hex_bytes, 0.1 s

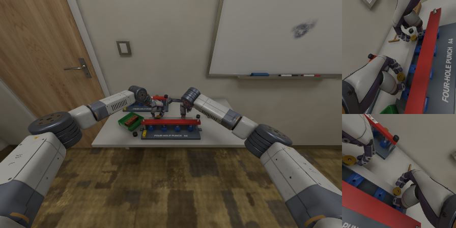R 78 471 578, 1 100 -1, -1 1 100, 34, tips 15 22 124, 23 71 125, 6 71 125, -10 40 64, -21 38 57. L -82 472 579, -1 100 0, -71 0 -71, 34, tips 15 -22 124, 24 -71 125, 6 -71 125, -10 -40 64, -21 -38 58. Base. Head 0 38. Camera 528, 0 62 79, 100 0 0

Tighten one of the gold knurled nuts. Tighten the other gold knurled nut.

7FC7FD8077FD805631A3A800800800800800800800800800800800800800800800804800809804806636A5A80080080080080080080080080080280180F800800800800800800800800
